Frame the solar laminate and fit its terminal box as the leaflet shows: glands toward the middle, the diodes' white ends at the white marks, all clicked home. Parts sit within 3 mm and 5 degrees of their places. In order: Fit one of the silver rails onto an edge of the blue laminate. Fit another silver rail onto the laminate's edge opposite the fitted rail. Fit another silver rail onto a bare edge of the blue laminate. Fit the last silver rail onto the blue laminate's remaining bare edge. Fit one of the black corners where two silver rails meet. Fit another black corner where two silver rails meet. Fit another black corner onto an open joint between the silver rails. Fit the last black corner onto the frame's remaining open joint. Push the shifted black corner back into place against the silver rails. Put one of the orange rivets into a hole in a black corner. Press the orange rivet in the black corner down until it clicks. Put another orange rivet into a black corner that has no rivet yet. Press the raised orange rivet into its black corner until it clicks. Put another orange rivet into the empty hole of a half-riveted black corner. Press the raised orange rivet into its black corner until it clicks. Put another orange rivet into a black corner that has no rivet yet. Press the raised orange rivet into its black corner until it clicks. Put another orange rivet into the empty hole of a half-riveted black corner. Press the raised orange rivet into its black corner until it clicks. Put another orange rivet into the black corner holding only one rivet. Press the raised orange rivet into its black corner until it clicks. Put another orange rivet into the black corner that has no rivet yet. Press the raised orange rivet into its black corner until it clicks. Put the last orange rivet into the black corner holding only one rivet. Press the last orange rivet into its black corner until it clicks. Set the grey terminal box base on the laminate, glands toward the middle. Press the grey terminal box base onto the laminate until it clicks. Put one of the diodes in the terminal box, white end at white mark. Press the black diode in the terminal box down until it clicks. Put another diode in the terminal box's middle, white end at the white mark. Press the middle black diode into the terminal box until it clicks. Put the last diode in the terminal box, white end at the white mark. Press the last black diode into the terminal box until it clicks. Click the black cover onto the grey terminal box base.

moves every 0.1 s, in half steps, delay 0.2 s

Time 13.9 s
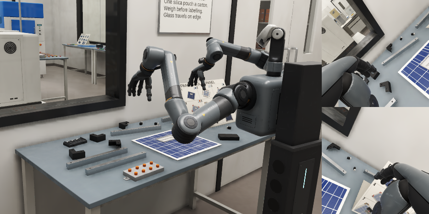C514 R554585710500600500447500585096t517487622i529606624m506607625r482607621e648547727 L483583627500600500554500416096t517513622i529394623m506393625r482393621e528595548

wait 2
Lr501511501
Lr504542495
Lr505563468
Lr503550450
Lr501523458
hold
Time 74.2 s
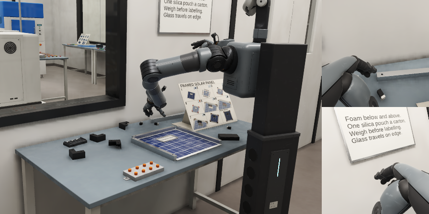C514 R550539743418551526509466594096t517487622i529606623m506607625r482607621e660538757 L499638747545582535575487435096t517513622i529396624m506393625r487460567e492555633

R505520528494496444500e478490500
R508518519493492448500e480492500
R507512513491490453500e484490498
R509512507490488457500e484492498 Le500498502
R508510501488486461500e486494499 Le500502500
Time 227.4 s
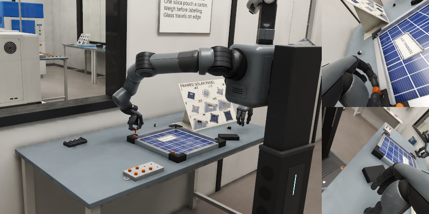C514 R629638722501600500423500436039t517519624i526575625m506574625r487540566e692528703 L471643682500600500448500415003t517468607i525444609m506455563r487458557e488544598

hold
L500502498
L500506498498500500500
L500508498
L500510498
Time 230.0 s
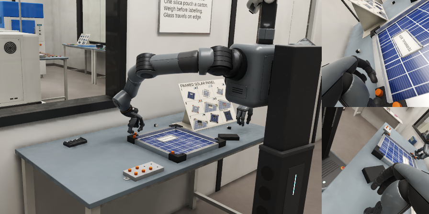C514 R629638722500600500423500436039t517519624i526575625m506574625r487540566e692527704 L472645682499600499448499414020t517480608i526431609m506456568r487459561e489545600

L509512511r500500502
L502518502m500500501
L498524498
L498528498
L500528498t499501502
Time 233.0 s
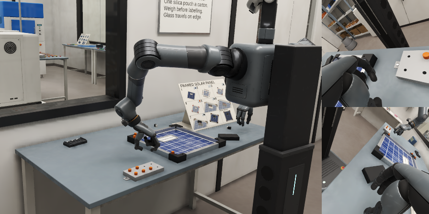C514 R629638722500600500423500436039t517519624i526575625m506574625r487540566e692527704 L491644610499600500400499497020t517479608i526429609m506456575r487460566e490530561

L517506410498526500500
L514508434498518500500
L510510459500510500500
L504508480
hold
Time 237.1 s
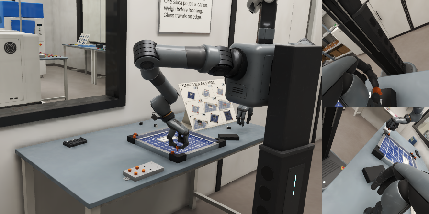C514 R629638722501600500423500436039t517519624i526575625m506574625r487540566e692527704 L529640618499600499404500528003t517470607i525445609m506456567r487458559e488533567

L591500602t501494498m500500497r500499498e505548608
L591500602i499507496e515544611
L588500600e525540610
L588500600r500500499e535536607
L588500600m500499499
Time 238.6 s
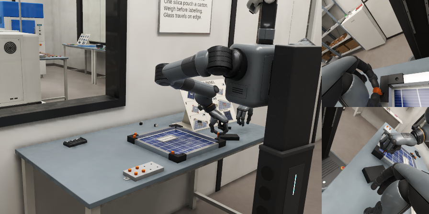C514 R629638722500600500423500436039t517519624i526575625m506574625r487540566e692527703 L583644680499600500404500528003t516470608i525446609m506455563r486457556e508558630

L500504498t501497499
L498508496
L498510498
L500510500
L502510500
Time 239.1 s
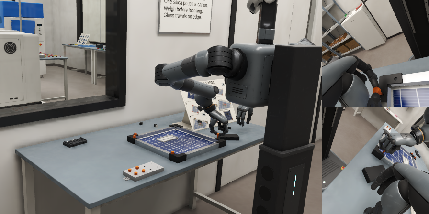C514 R629638722500600500423500436039t517519624i526575625m506574625r487540566e692527704 L583645679500600500404500528003t517470608i525445609m506456566r487458559e508559630

L502510500
L500510498
L500510498502500500500
hold
L500502500
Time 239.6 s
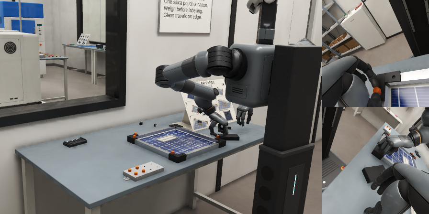C514 R629638722500600500423500436039t517519624i526575625m506574625r487540566e692527704 L583647679500600500404500528003t517470608i525445609m506456566r487458559e509561630

hold
hold
hold
Lt501498499i500503498m500500501
L500502500t500499500i500501500
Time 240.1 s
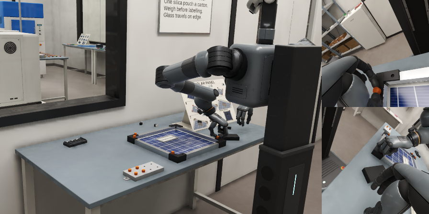C514 R629638722500600500423500436039t517519624i526575625m506574625r487540566e692527704 L583648679500600501404499528003t517470608i525445609m506456566r487458559e509561630

L500500500t500501500i500499500m500500499
Lt500502500i500499500m500500499
L500496500t500502500i500498500
L500496500t500503500i500498500
L500488498t500505500i500493500m500500502r500500501
L500482498t500509500i501487499m500500505r500501504
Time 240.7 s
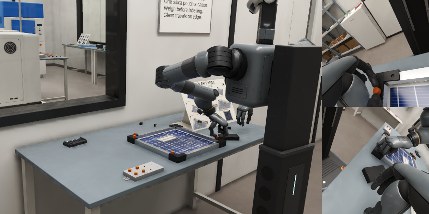C514 R629638722500600500423500436039t517519624i526575625m506574625r487540566e692527704 L583648679500600501404499528006t517472608i525443610m506456566r487458559e509561630

L510484495t500507500i501488499m500500506r500501505
L519492490t501502500m500500505r500501505
L521498490m500500504
L519502492498500498500t500498500r500500502e507498507
L512510495r500500501
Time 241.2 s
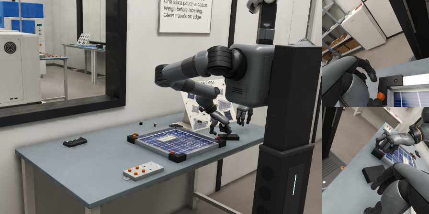C514 R629638722501600500423500436039t517519624i526575625m506574625r487540566e692527704 L585645678500600501404499528021t517481608i526430609m506456572r487459564e508560630

L504518500500500500500
L498524502
L498526500
L500526498
Lt499501503
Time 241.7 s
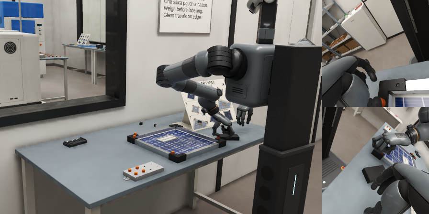C514 R629638722500600500423500436039t517519624i526575625m506574625r487540566e692527704 L588647678500600500404500528019t518478606i526429609m506456575r487460566e510560631

Lt499502504
hold
L502518496t498503505
L502500496t498503506
L501480494t498503506
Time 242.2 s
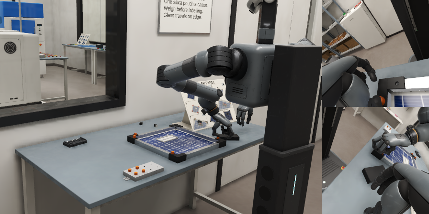C514 R629638722501600500423500436039t517519624i526575625m506574625r487540566e691527704 L588648678498600501404498528018t518477605i526429609m506456575r487460566e510560631

L500474498
L498476496t500501500
L486484485t501499498
L471492473t501499497e474486477
L449498455e460480460
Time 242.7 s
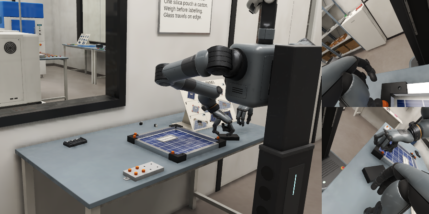C514 R629638722500600500423500436039t517519624i526575625m506574625r487540566e692527703 L588643677500600500404500528021t517480610i526429609m506456575r487460566e508559630

L432498438t500499499e448478439
L416500424e442472421
L407502415
L403502413
L403502411
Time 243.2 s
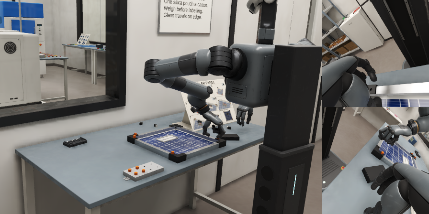C514 R629638722500600500423500436039t517519624i526575625m506574625r487540566e692527704 L571642661500600501404500528020t517478608i526429609m506456575r487460566e496553617

L403502413e470460399
L403504413e480458403
L403504413e488456405
L403502413
L403502413
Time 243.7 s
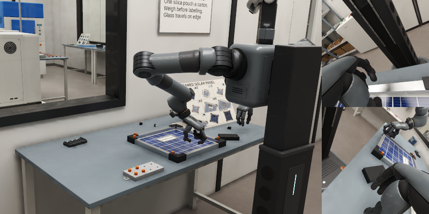C514 R629638722500600500423500436039t517519624i526575625m506574625r487540566e692528704 L544643637500600501404500528020t517478608i526429609m506456575r487460566e487543588

L401504411
L403504415
L401502415
L401502413498500502500
L401502411e518470458
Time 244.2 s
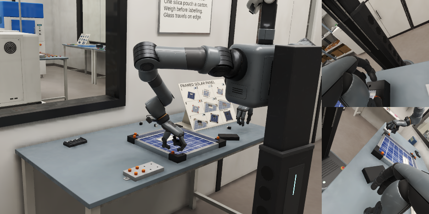C514 R629638722500600500423500436039t517519624i526575625m506574625r487540566e692528703 L518643613501600500404500528020t517478608i526429609m506456575r487460566e488533565

L403504413e515476468
L403504417e512484477
L414506424e507492487
L427508435
L449514455
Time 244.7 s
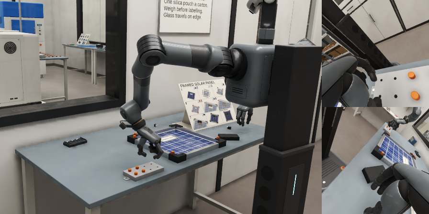C514 R629638722500600500423500436039t517519624i526575625m506574625r487540566e692527704 L492644590500600500404500528020t517478608i526429609m506456575r487460566e493526554

L471518473
L487512489
hold
hold
hold
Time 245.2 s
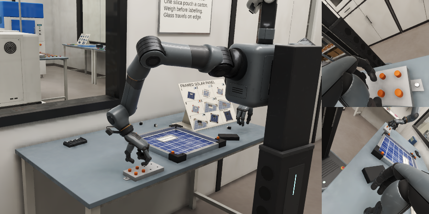C514 R629638722501600500423500436039t517519624i526575625m506574625r487540566e692527704 L482647581500600500404500528020t517478608i526429609m506456575r487460566e493527554

L500506502t500495500i500505500
L500514502
L500520502i500505500
L500522500i500505500
L500518500t500499500i500505500
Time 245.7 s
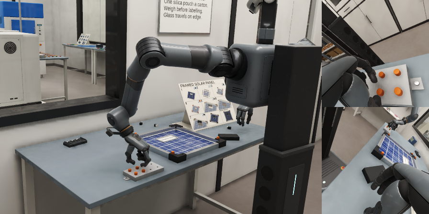C514 R629638722500600500423500436039t517519624i526575625m506574625r487540566e692527704 L482649581500600500404500528013t517474608i526433609m506456575r487460566e492528554

L500510500t500498500i500505500
Lt500497500i500505500
L500502500t500496500i500505500
Lt500496500i500505500
Lt500497500i500505500
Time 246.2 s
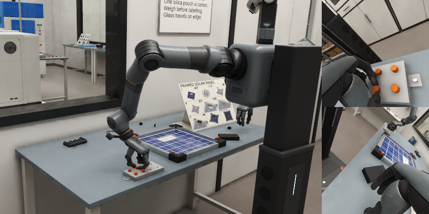C514 R629638722500600500423500436039t517519624i526575625m506574625r487540566e692527704 L482652581500600500404500528006t517471608i525441609m506456575r487460566e491531556

Lt500501499i500501499
Lt500499499i500502498m500500499r500500499
Lt501496498i500504497m500500497r500500497
L500500500t501495498i500505497
Lt501494498i500506497m500500497r500500497
